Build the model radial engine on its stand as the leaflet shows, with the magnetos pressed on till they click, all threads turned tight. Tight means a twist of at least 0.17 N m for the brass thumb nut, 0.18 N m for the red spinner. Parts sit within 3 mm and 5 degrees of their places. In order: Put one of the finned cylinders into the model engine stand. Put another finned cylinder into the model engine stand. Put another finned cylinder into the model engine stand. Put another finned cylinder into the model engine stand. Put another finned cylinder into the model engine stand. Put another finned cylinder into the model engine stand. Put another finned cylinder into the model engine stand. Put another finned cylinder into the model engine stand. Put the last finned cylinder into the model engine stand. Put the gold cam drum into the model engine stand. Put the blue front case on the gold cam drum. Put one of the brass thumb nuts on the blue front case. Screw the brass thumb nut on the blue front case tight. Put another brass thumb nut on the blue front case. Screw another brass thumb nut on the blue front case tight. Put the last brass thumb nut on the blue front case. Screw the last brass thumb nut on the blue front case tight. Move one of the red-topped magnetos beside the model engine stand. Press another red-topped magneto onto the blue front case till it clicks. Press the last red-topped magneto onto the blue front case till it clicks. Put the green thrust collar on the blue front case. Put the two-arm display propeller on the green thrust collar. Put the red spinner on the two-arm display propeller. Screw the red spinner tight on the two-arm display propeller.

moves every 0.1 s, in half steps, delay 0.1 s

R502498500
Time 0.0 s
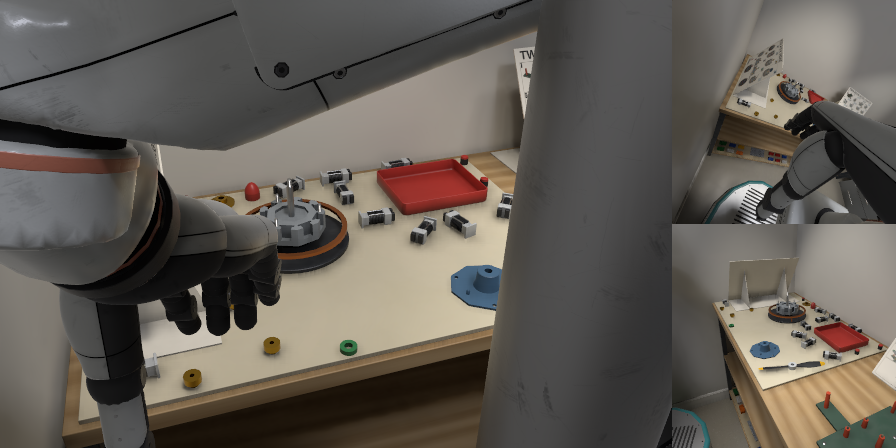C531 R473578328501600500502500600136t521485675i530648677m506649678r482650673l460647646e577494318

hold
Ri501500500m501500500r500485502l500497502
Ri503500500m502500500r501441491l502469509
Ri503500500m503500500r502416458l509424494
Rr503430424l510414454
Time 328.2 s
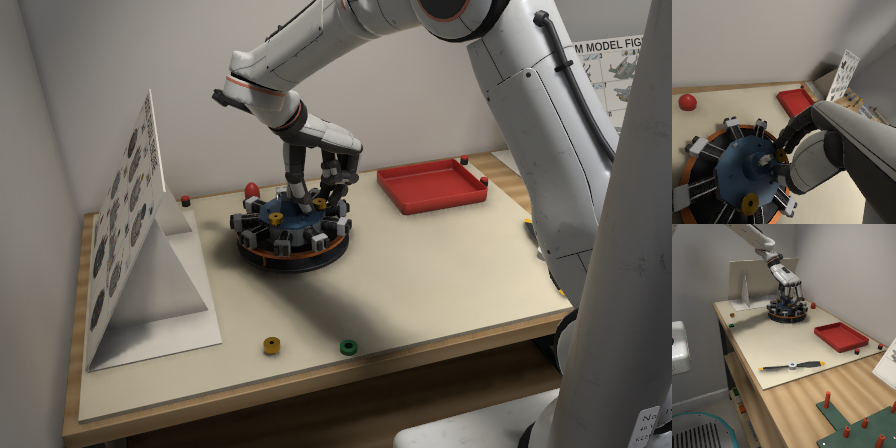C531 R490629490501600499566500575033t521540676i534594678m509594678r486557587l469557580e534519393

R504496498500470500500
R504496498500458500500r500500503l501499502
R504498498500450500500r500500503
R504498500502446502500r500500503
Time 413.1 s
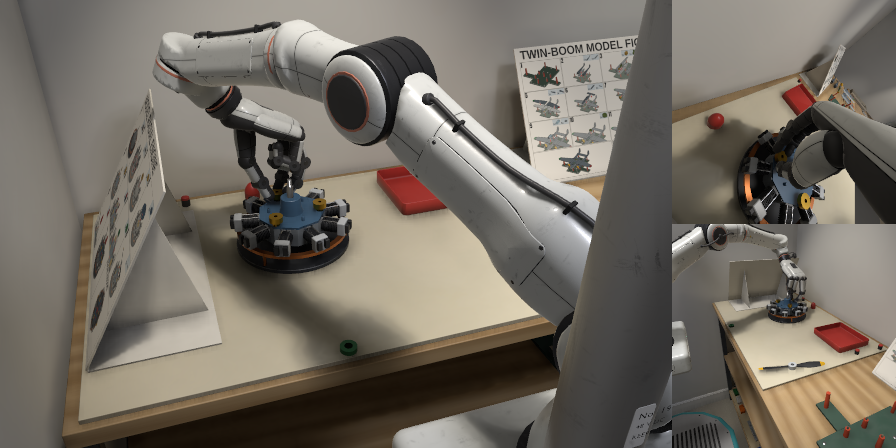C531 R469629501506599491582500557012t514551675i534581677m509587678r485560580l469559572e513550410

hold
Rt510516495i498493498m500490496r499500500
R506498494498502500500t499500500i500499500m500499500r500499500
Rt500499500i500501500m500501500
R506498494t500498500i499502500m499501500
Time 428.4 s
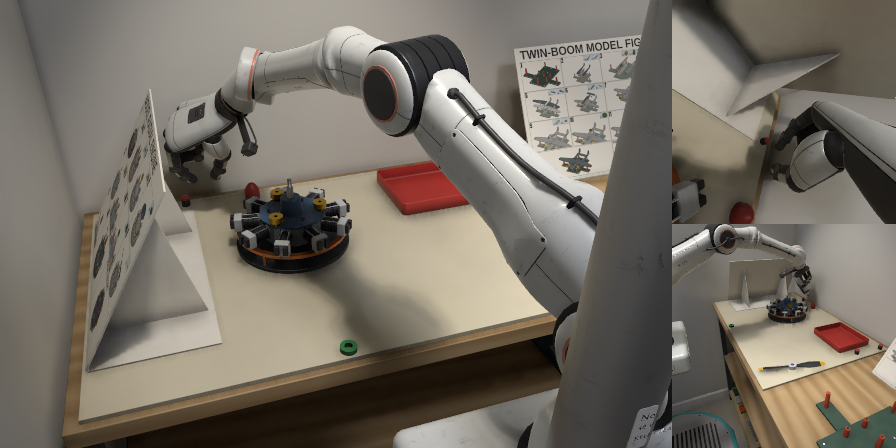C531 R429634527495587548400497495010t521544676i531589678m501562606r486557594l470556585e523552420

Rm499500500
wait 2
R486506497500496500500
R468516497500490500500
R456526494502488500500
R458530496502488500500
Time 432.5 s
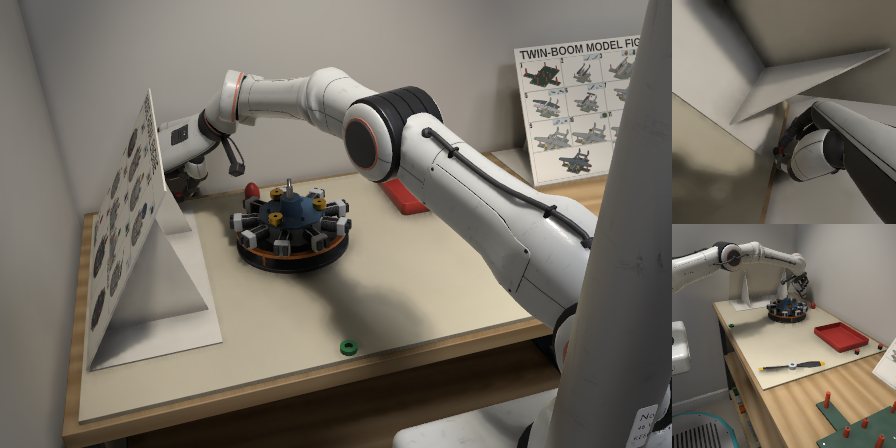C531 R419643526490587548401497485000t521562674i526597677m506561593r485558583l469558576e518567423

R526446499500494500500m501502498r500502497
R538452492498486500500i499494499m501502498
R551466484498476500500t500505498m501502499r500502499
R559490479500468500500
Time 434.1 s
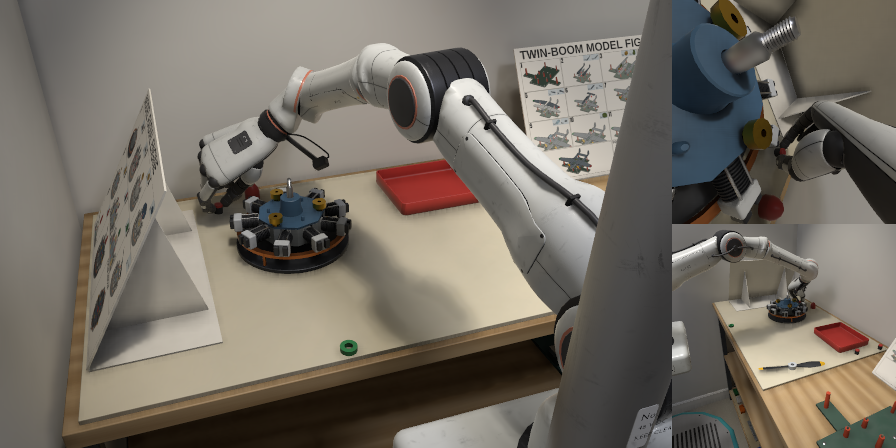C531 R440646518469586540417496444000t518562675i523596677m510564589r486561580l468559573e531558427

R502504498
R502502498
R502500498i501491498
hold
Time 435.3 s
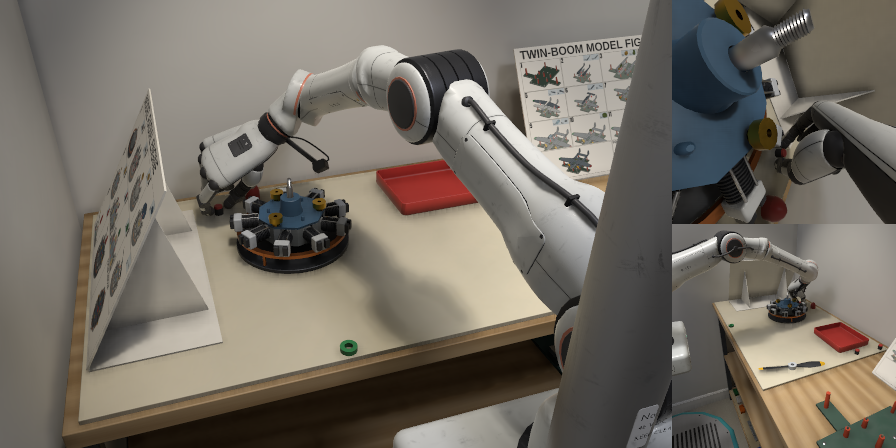C531 R440647518470587540417496444006t518555676i523599677m510564589r486561580l468559573e531558427

Rt499494500i502504500
Ri502502501
hold
Ri502501501
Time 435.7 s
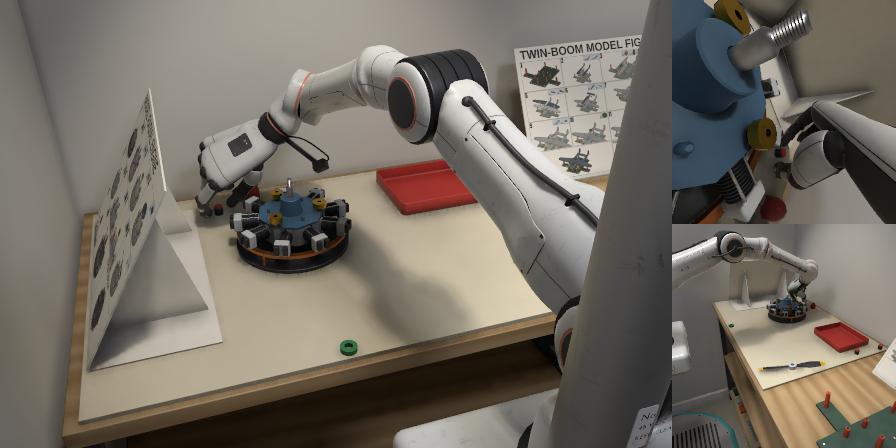C531 R440647518470586540417496444014t517548676i525603678m510564589r486561580l468559573e531558427

Ri502502500
Ri502503500
Ri502503500
Ri502502500
hold
Ri502500500
R502502498i502498501
Ri502497501
hold
R504504498500500498500i501497500
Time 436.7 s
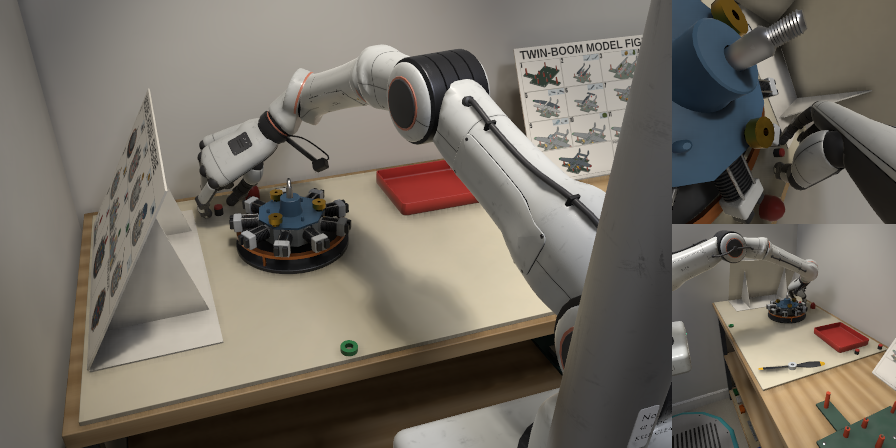C531 R440646518469586540417496445015t517548676i530604679m510564589r486561580l468559573e531558427

Ri501498499
Ri501499499
Ri501501499
Ri501501500
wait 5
Ri501500500
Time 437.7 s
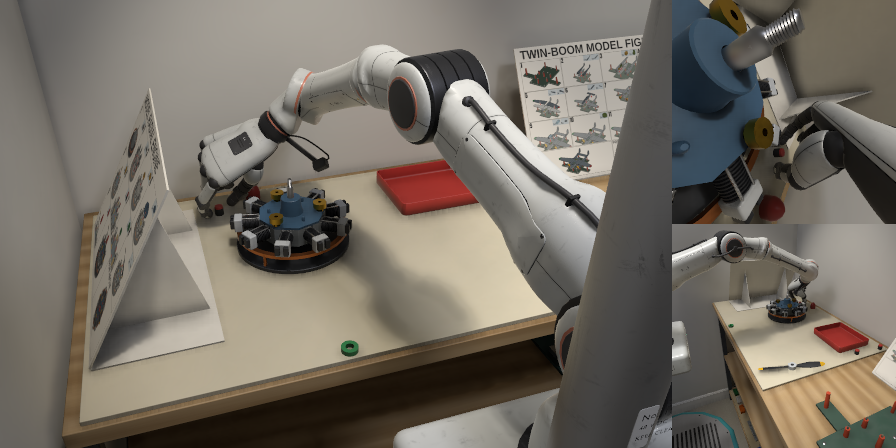C531 R440646518469587539417496445015t517548676i530604678m510564589r486561580l468559573e531558427

hold
hold
hold
hold
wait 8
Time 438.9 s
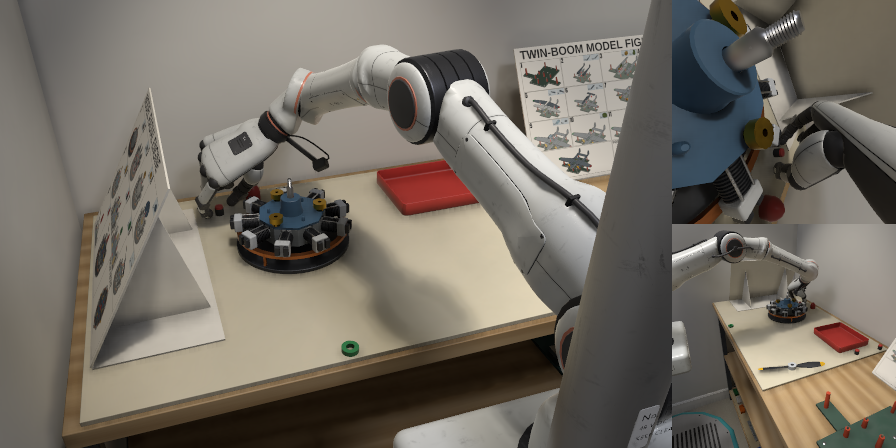C531 R440646518469587539417496445015t517548676i530604677m510564589r486561580l468559573e531558427

hold
hold
hold
hold
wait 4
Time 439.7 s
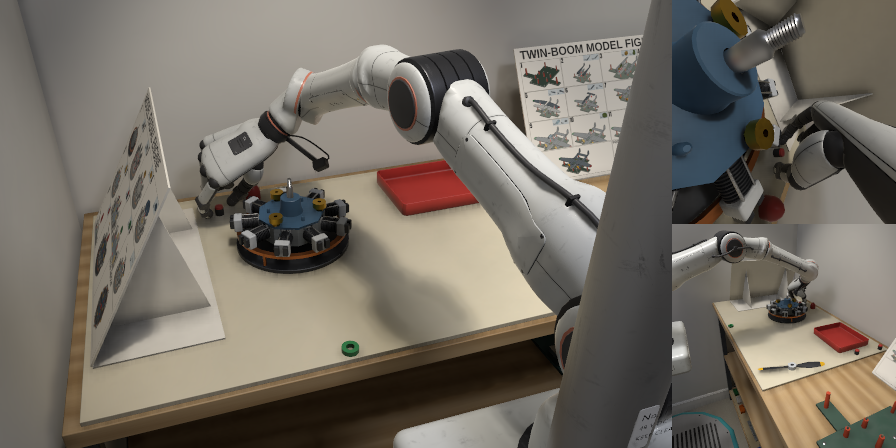C531 R440646518469587539417496445015t517548676i530604677m510564589r486561580l468559573e531558427

hold
hold
hold
hold
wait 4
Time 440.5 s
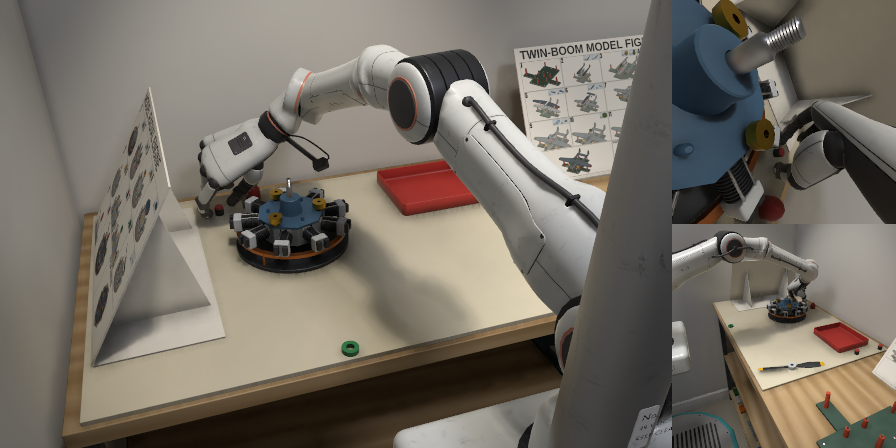C531 R440646518469587539417496445015t517548676i530604677m510564589r486561580l468559573e531558427

hold
hold
hold
hold
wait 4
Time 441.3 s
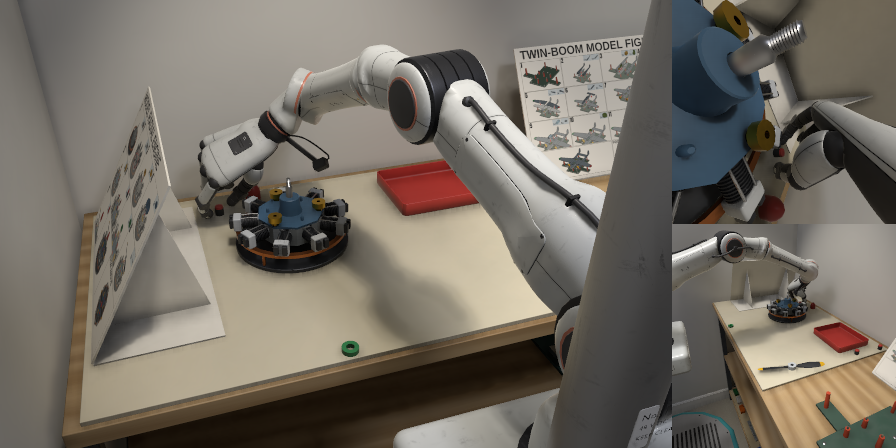C531 R440646518469587539417496445015t517548676i530604677m510564589r486561580l468559573e531558427

hold
hold
hold
hold
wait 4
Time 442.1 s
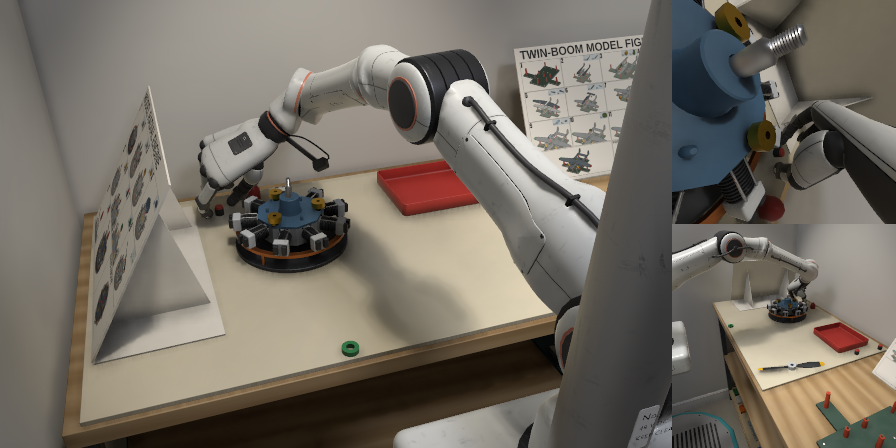C531 R440646518469587539417496445015t517548676i530604677m510564589r486561580l468559573e531558427

hold
hold
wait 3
R502486500
R504470500
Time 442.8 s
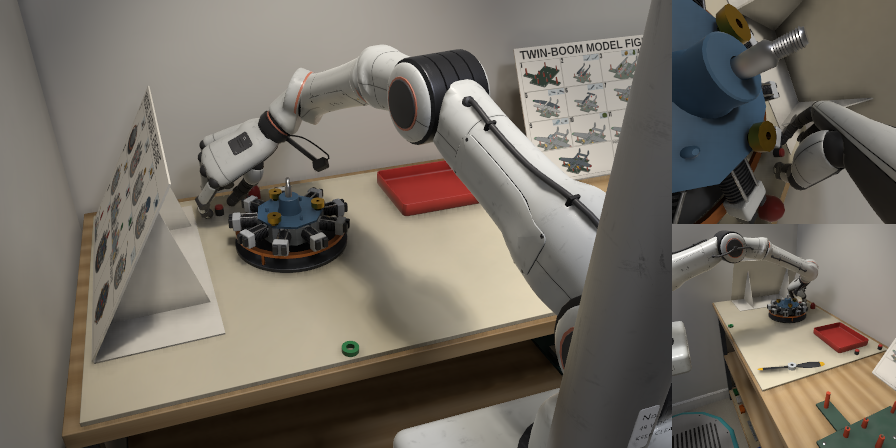C531 R440646518469587539417496445015t517548676i530604677m510564589r486561580l468559573e531558427

R512452501
R524452501
R538462504
R548480506
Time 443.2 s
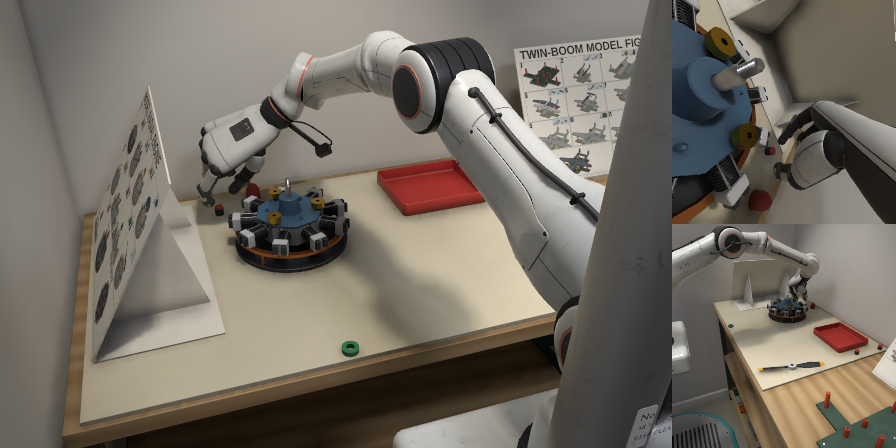C531 R443638518470586540417496445015t517548676i531604677m510564589r486561580l468559573e533553426

R548492506
R538496504
R522496503
R508498500
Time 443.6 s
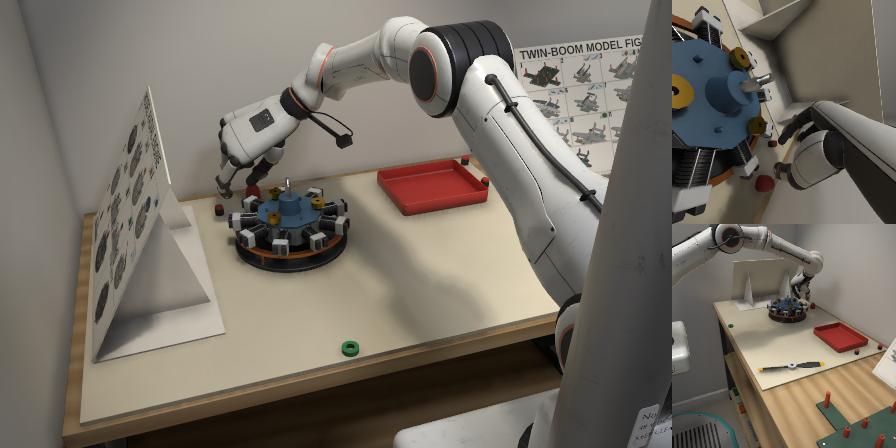C531 R452636520469586540417496444015t517548676i531604677m510564589r486561580l468559573e537549426

hold
hold
hold
Rt500493502i500507501m499498505
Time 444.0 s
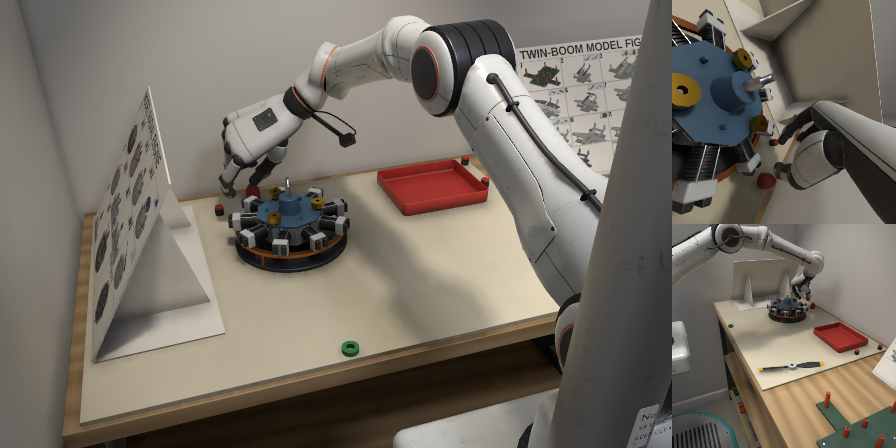C531 R453636520470587540417496445015t517548676i531604677m510564589r486561580l468559573e538549426

Rt501475504i501518503m498496529r500499502
Rt503457503i502532502m498521570r500498506l501498503
Rt505451498i502531499m499566578r500495507l501498504
Rt504465497m501578554r500498507l501498506
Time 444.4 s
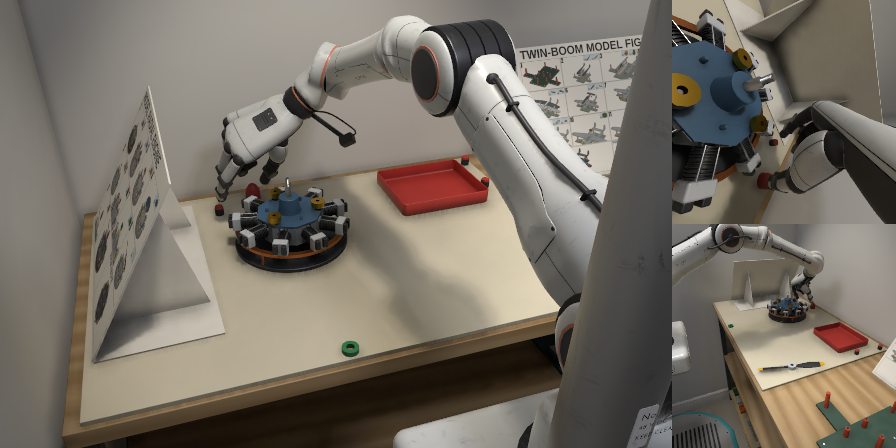C531 R453636520470587540417496445063t519515680i532631681m507568644r486559584l469558574e538549426

Rt502478496
Ri500504499m501524501r500500503
Rm501516500r500500503l501498504
Rr500500503l501498504
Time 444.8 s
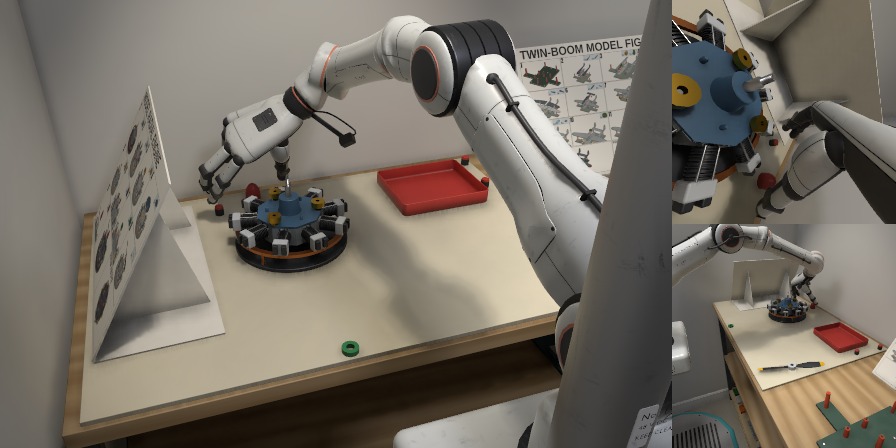C531 R453636520470587540417496445135t522485676i533644678m508640678r486557590l469556579e538549426

Ri500502500r500500503
Rr500500502l500500502
Ri500503500l500501502
R506488498500502500500t500509501i500493500m500495499r500500501
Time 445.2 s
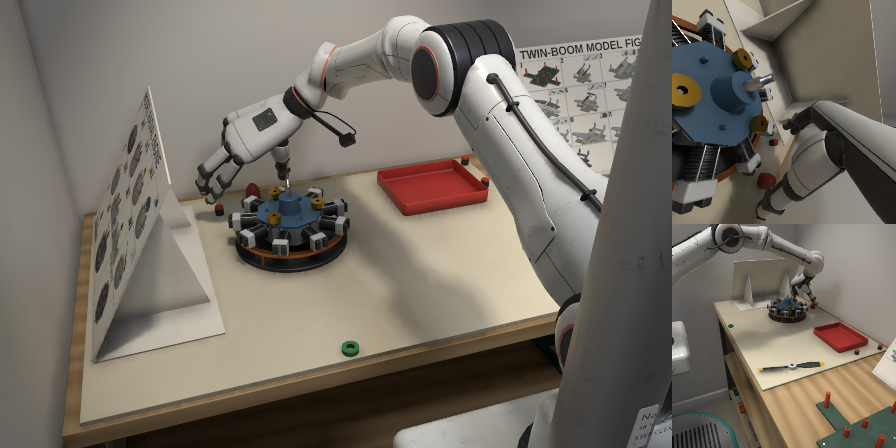C531 R453636520470587540417496445136t522485675i533647678m509649678r486557593l470555584e538549426

R512470501498504500500t500515501i500488500m500489499
R526454503496512500500t499515501i500488500m500488500
R550456506494522498500t499512500i500489500m500487500
R572468509492534496500t500512500i500488500m500487500
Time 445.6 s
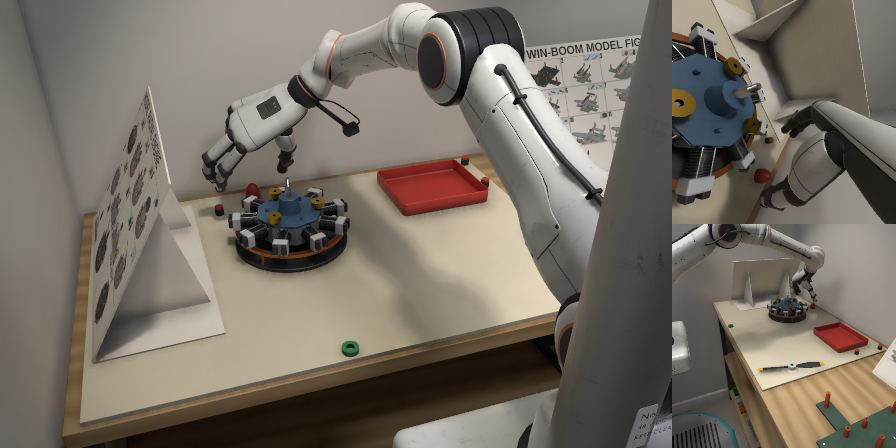C531 R457629521473588540413496450114t521500677i533634678m509638678r486557594l470555585e539545424

R589484514488542495500t500513500i500488500m500488500
R597496517486546495500t500513500i500488500m500488500
R601502519486548495500t500511500i500488500m500488500
R603502519486548497500t500509500i500488500m500488500
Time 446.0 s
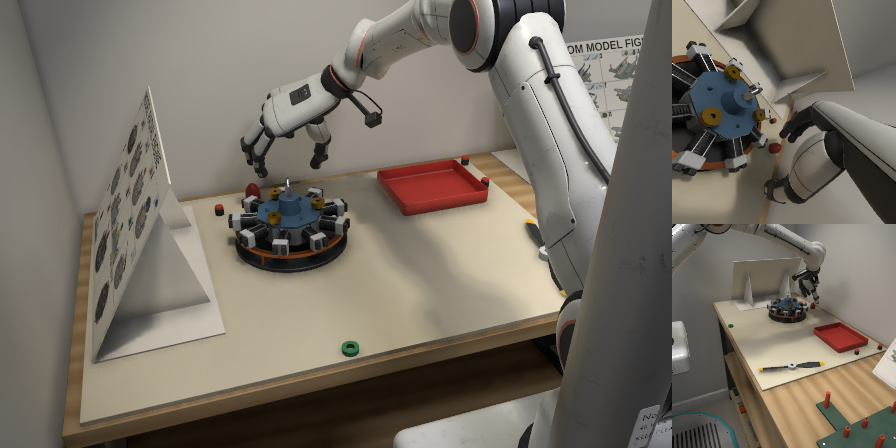C531 R477627524489592538402496481083t521516677i533619678m509621678r486557594l470555585e546534419

R605502519486548499500t500509500i500488500m500488500
R603502519486548499500t500509500i500488500m500488500
R603502519486550501500t500509500i500488500m500488500
R601504519486548503500t500509500i500488500m500488500
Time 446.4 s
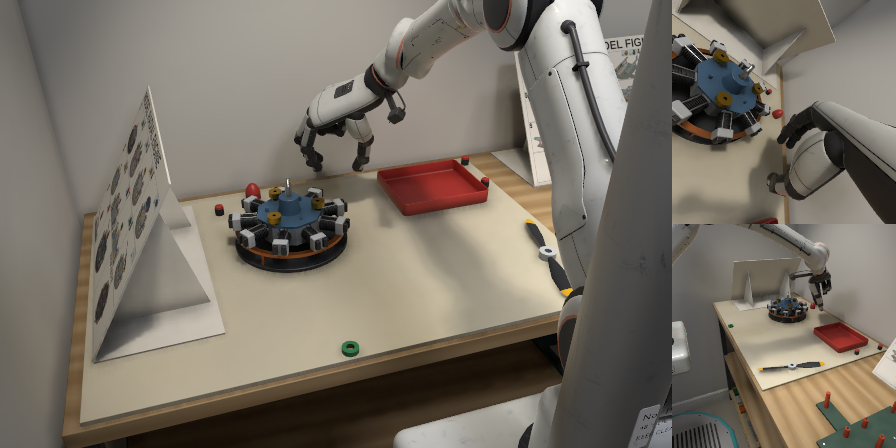C531 R500628528501596528402496519056t521527677i533603678m509606678r486557594l470555585e554528415

R603504519486548503500t500510500i500490500m500488500
R605504519488548503500t500510500i500495500m500495500
R605502519490548506500t500504500i500497500m500495500
R605502519490548506500t500504500m500497500
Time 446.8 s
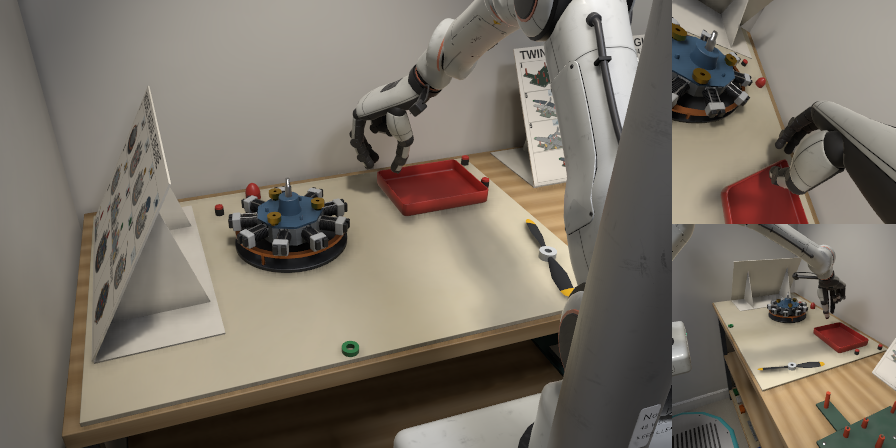C531 R523630532505598516416496554033t521539677i533592678m509594678r486557594l470555585e561525414

R607504521490548508500i500498500m500499500
R605504519490546510500t501509498i500495499m500496499r500500497l501500497
R607506517492548510500t500502500i500499500m500499500r499500500l501500500
R605504517494548510500i500501500r500500501
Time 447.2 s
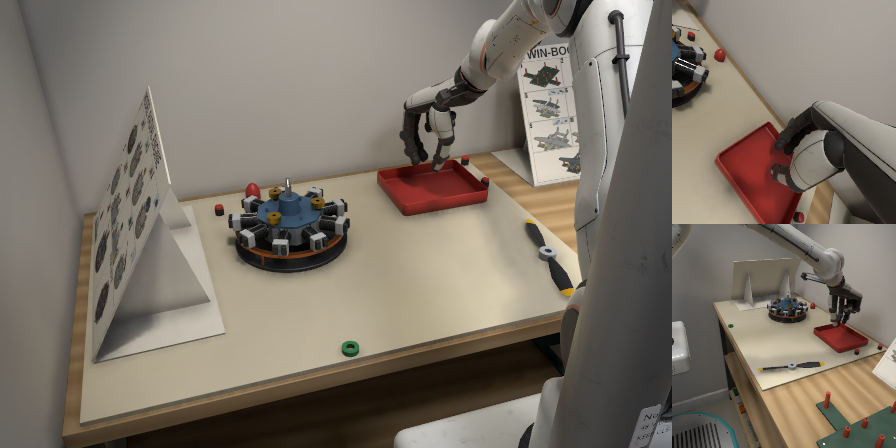C531 R546631536502600506442496581024t522544676i533588678m509590677r486557592l470556583e568525414

R601504517494546510500
R595504516496542510500
R585504514498538508500
R570502509500532506500
